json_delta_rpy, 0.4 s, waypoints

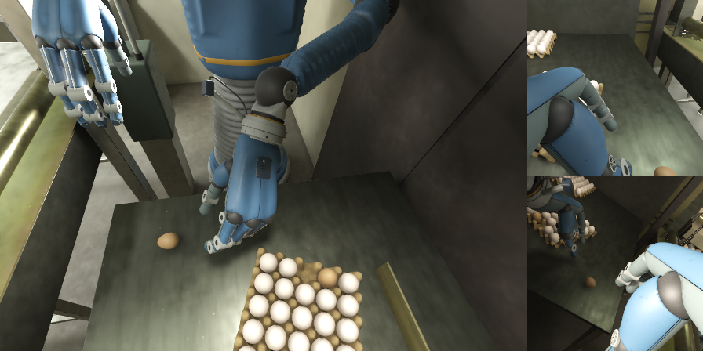R 590 -363 1153, 0 0 -100, 100 0 0, 154, tips 26 -17 196, 37 167 199, 7 168 200, -22 168 194. L 878 -190 994, 3 -56 -83, -99 -10 3, 37, tips 27 -31 198, 27 -118 200, 11 -70 120, -18 -64 107. Camera 1119 -128 1481, -59 13 -80, 17 99 3

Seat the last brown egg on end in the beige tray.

{"right": {"position": {"x": 0.2, "y": 0.4, "z": 0.2}, "rotation": {"roll": 0.1, "pitch": 0.0, "yaw": 0.1}}, "left": {"position": {"x": -26.7, "y": -76.9, "z": -79.6}, "rotation": {"roll": -7.8, "pitch": -2.6, "yaw": -9.2}, "thumb": {"thumb_x": 0.1, "thumb_y": 0.3, "thumb_z": 0.0}, "index": {"index_x": -0.2, "index_y": -0.1, "index_z": -0.1}, "middle": {"middle_x": -0.1, "middle_y": 0.0, "middle_z": 0.1}, "ring": {"ring_x": 0.0, "ring_y": 0.0, "ring_z": 0.1}}}
